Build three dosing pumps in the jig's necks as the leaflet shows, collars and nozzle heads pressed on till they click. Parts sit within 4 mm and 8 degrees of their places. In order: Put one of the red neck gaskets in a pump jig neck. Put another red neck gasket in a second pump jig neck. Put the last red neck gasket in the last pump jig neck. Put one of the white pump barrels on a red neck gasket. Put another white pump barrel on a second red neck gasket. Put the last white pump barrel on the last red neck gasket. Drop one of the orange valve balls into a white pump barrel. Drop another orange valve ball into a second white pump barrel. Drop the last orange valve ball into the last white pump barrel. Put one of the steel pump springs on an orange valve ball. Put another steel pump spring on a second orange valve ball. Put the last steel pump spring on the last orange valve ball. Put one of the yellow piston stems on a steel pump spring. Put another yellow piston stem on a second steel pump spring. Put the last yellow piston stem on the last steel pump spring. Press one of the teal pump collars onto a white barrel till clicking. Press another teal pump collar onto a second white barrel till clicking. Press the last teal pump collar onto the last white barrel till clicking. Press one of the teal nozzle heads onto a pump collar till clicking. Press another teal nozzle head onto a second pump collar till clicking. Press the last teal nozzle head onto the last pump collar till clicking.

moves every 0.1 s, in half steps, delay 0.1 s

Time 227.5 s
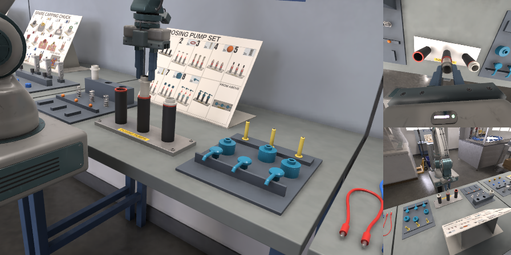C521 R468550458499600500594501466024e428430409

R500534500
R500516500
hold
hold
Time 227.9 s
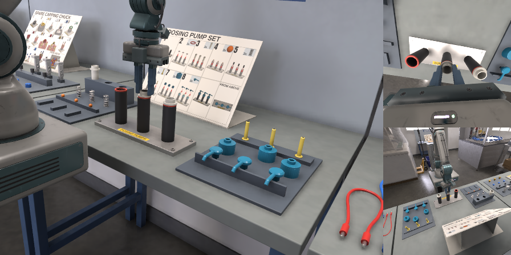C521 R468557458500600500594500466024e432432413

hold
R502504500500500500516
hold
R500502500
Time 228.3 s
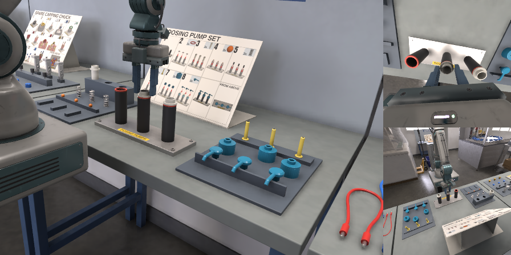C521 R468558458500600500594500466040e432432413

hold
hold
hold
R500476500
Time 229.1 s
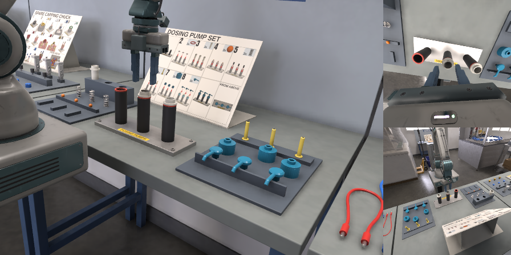C521 R467549459500600501594500466040e427430410

R450474573
R439486588
R438492591
R438496591
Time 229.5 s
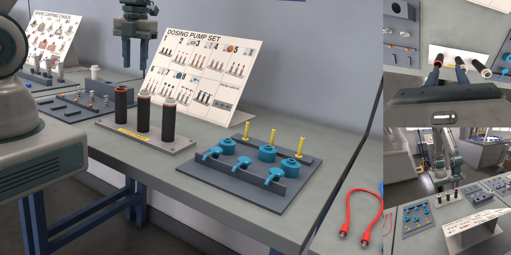C521 R457543474500600500594500466040e425430412

R438498593
R436500593
R436502591e512522553
R439504590
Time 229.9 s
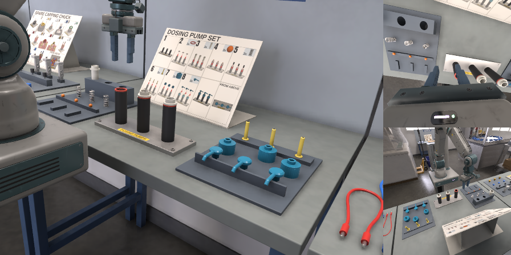C521 R442543495500600500594500466040e427434425

R438504591
R438506591
R436506591
R438508591
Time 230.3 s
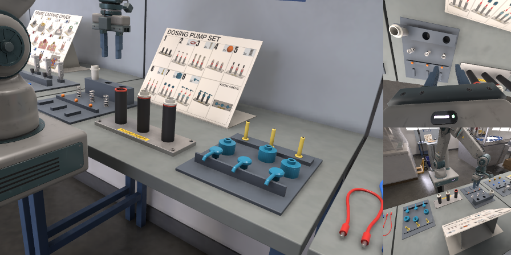C521 R431544512500600500594500465040e427439435

R438510591
R438514591
R439516590
R440520586
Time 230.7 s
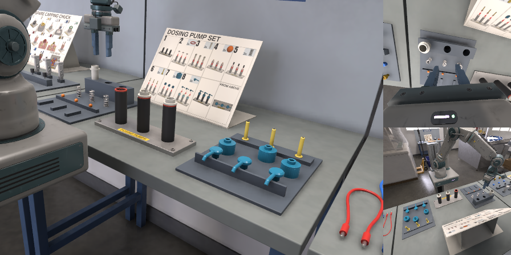C521 R419546530500600500594500465040e424448449

R445524577
R462528556
R479528532
R493518513
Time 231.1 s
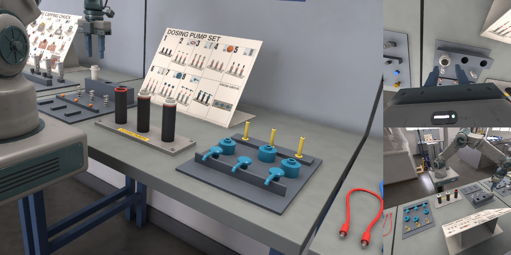C521 R409551544500600500594500465040e420459462

hold
hold
hold
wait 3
R498516498
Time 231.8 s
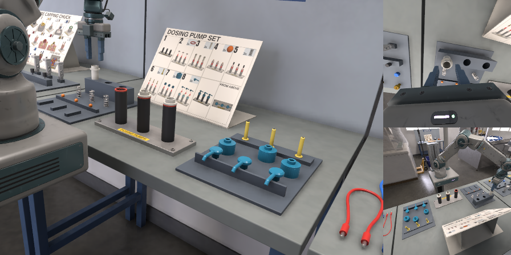C521 R409553545500600501594501465040e419461464

R498532498
R498538500
R500532502
R500520500
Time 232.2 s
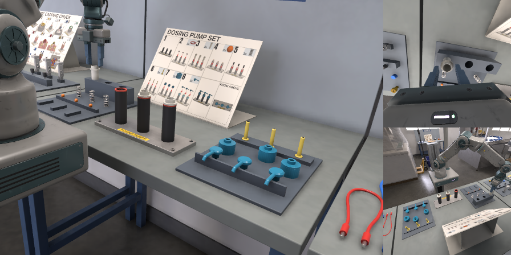C521 R408559545500600500594501465040e419463466

hold
hold
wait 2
R500498498500500500481
hold
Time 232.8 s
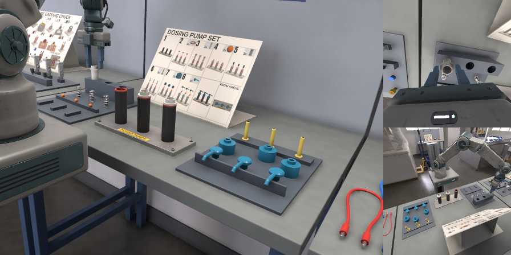C521 R408560545500600501594501465040e419463466

R500500500
R500500500500500500495
R500500500
hold
hold
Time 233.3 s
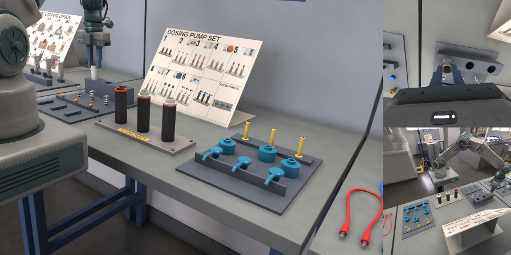C521 R408560545500600501594501465024e419463466

hold
R500474500
R500446500
R500414500
R502402498
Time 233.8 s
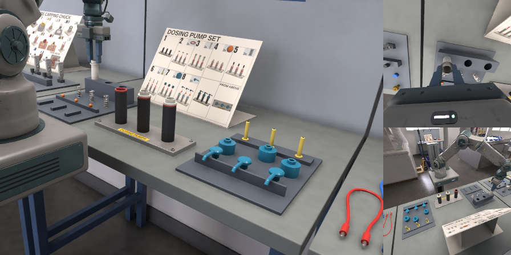C521 R408553545500600501594501465024e419461465

R506404489
R513422474
R529444447
R544460423
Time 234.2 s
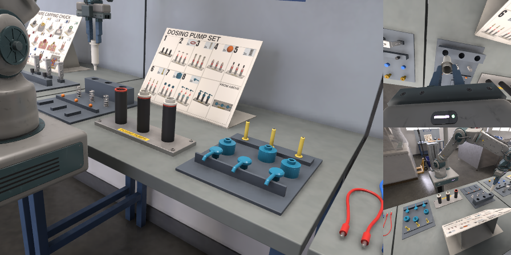C521 R410535542500600501594501465024e419454458

R552470407
R553474401
R553480401
R555484401
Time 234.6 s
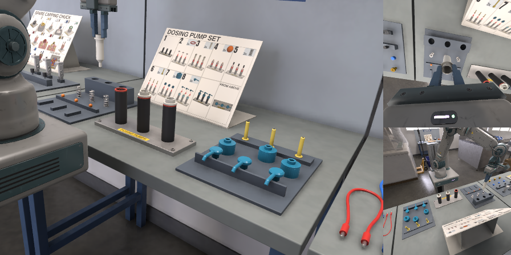C521 R420529523500600501594500465024e422442442

R555486401
R555488401
R555490399
R555494399
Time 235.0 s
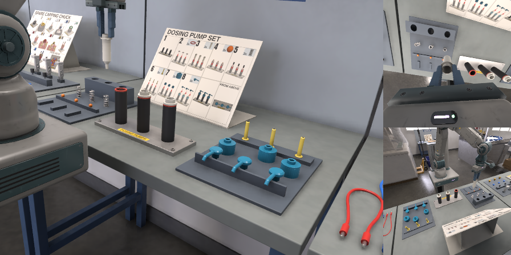C521 R433527500500600501594500466024e420432420

R555496401
R555500401
R552504405
R549512412
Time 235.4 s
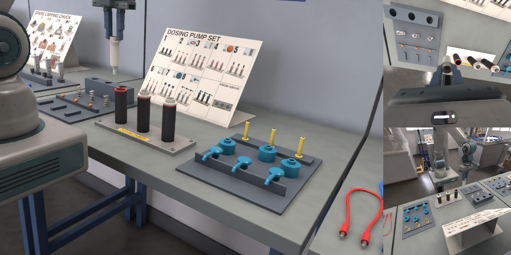C521 R444527480500600501594500465024e416428406

R535520438
R520526463
R509518486
hold
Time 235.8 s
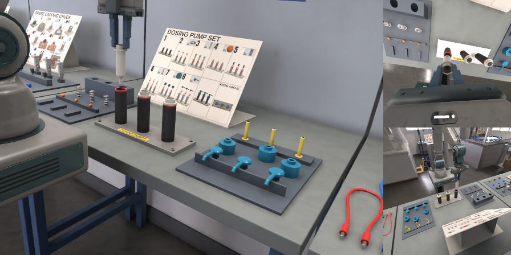C521 R449531470500600500594500466024e414427403

R500500500
hold
hold
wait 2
R500516500
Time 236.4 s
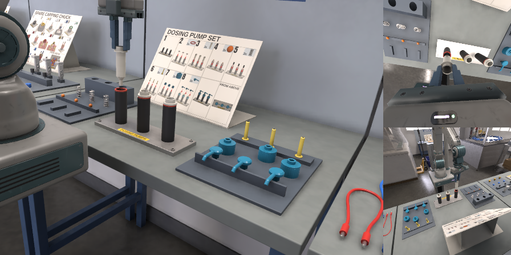C521 R449531470500600500594500466024e415427403

R500534502
R502554502
R502566502
R500578498
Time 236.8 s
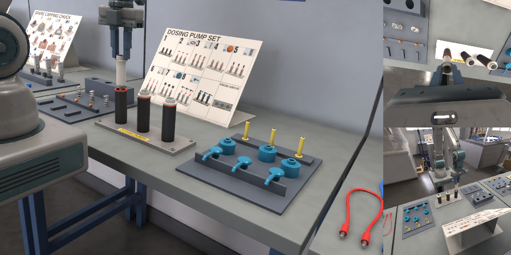C521 R449539471500600500594500466024e417428406

R500582500
R500572500500502500500
R500556500
R500532500
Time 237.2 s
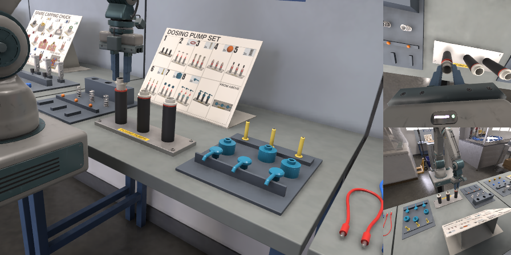C521 R449555471500600500594500465024e424431415

R500514500
R500504500
hold
hold
R498502498500500502516
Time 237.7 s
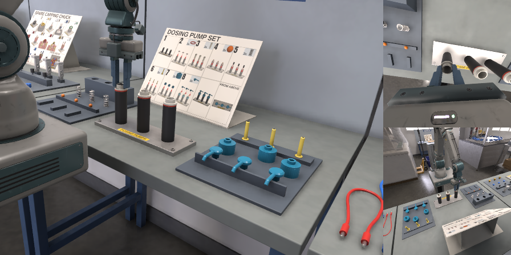C521 R449557471500600500594500465024e426432418

hold
R500502500
hold
hold
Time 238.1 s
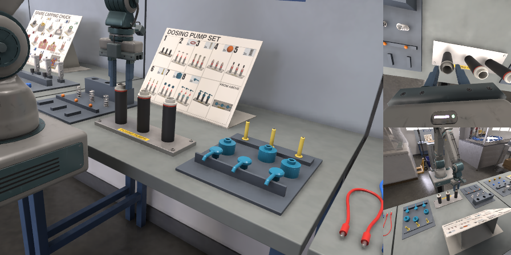C521 R449558471499600500594501465040e426432418

hold
R500478500
R498460502500502500500
R485456511500504500500
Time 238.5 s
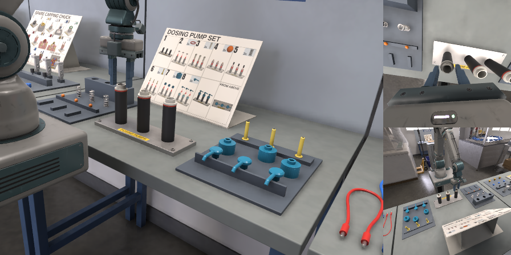C521 R449555471499600500594501465040e426432418

R469468524500508500500
R450492545500510500500
R434514554500514500500
R428534561500514500500
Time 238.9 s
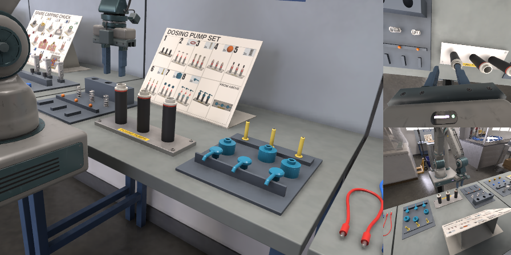C521 R442551477500600500591500459040e422431416

R426544560500516500500
R431552557500516500500
R436558552500516500500
R446564544502514500500e500536571
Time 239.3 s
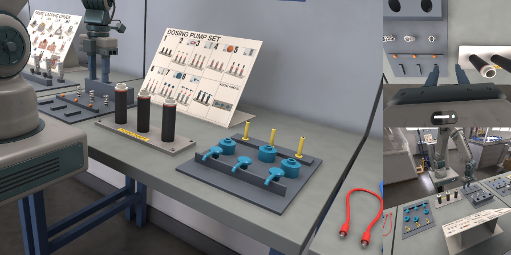C521 R427560489500600500586500449040e422435429

R456566534502512500500
R473556521502508500500
R488542510500506500500
R498522502
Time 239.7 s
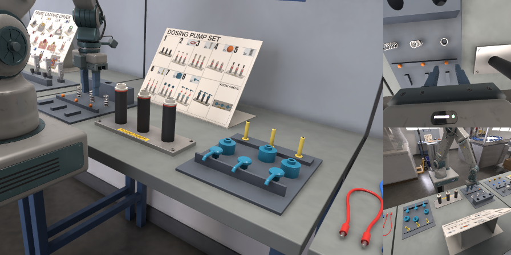C521 R419572495500600500582501443040e421442442

hold
hold
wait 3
R500500500
hold
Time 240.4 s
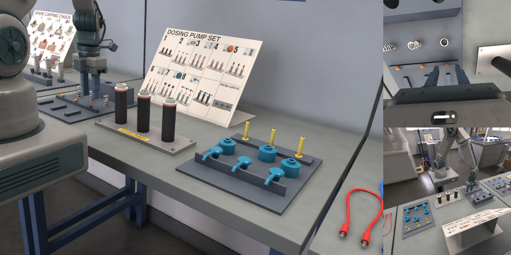C521 R419574495499600500581501442040e421444445

hold
R500518500500500500486
R498534500502498500500
R498540500
R500532500
